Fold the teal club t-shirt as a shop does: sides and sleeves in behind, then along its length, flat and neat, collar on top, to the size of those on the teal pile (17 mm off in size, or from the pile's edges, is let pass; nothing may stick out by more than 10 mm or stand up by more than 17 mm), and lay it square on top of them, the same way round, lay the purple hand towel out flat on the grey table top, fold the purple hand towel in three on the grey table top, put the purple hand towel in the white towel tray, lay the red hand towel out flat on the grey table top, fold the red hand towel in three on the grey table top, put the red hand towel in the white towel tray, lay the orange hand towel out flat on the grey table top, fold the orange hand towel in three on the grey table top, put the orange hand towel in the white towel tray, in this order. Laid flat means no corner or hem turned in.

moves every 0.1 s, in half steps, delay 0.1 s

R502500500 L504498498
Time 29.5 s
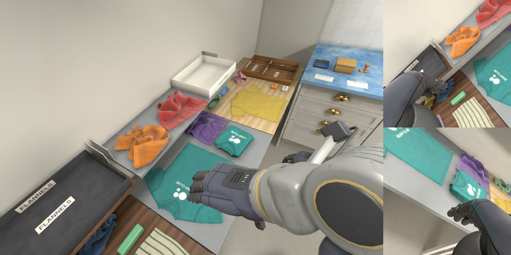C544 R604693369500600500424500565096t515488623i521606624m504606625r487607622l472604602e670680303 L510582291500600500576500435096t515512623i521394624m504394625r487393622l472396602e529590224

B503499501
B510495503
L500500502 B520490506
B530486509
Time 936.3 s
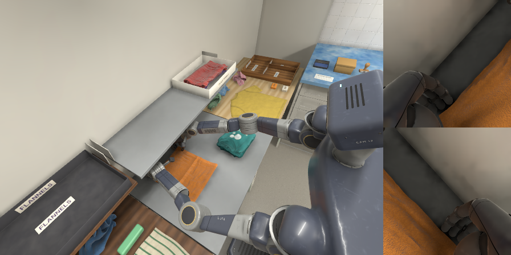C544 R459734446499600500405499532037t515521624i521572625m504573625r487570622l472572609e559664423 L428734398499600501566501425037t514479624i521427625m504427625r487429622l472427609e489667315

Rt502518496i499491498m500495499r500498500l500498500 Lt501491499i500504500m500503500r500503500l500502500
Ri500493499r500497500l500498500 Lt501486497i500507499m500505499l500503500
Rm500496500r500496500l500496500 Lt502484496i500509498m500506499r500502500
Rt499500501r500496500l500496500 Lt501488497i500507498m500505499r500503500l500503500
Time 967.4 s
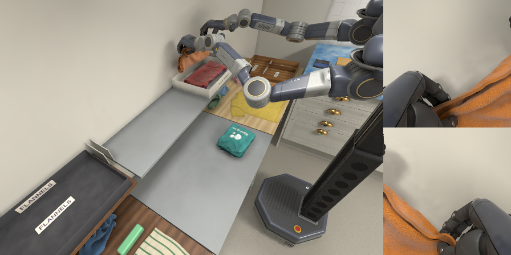C544 R512600540445582519422442526004t516540622i522560625m504559625r487555622l472556609e637596522 L486600500462582543554558439007t517461623i520439625m504440625r487444622l472443610e552596393

hold
hold
hold
hold
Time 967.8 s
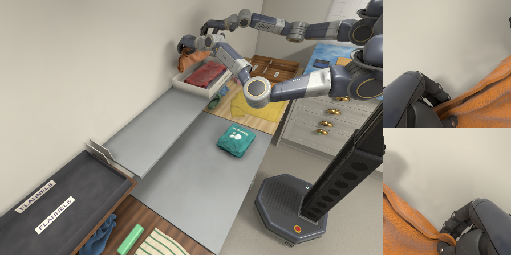C544 R512600540445582519422442526004t516540622i522560625m504559625r487555622l472556609e637596522 L486600500462582543554558439007t517461623i520439625m504440625r487444622l472443610e552596393

hold
hold
R502508498500500498500 L502510498498500498500
R502518498 L502524500
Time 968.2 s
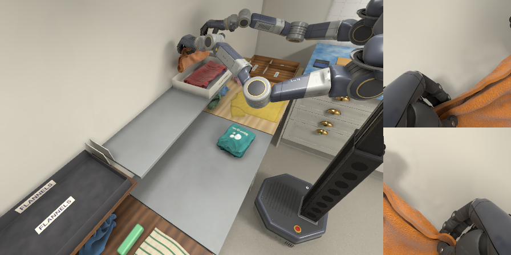C544 R512600540445582519422442526004t516540622i522560625m504559625r487555622l472556609e636596522 L486600500462582543554558439007t517461623i520439625m504440625r487444622l472443610e552596393

R502524498498500498500 L502530500498500498500
R502524498498500496500 L500528498498500498500
R502524498 L502528498498500498500
R504524496500500498500 L504528498498500498500
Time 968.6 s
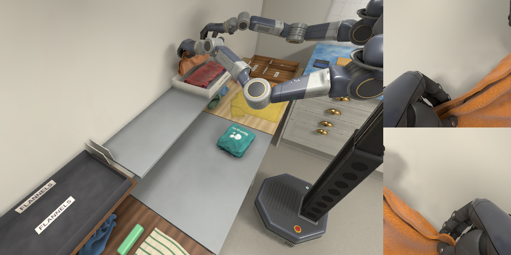C544 R512606540448583518421445526004t516540622i522560625m504559625r487555622l472556609e636598521 L485607500463583542555556438007t517461623i520439625m504440625r487444622l472443610e552599393

R512526492498500494500 L510528494496500496500
R520528488498500492500 L518528488494500496500
R526528482498500492500e512508506 L526528484492500494500i500510497e500506488
R532528480498500492500 L528526480492498494500
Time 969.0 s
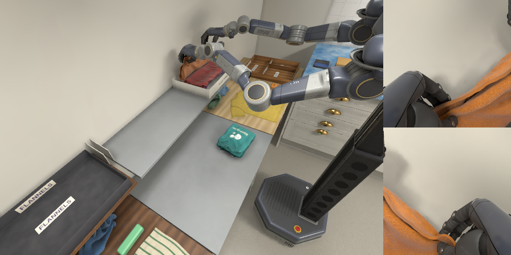C544 R515612538451586517419449527004t516540622i522559625m504559625r487555622l472556609e639600522 L488614499466586539557552436007t517461623i520440625m504440625r487444622l472443610e553601392

R532528478496500490500r500499500 L528524480492500494500r500501499
R530530480496500488500 L528526482492500492500m500505498
R528528482496500488500 L526528484490500492500
R528530482496500488500i499490497 L524526484490500492500t500486495
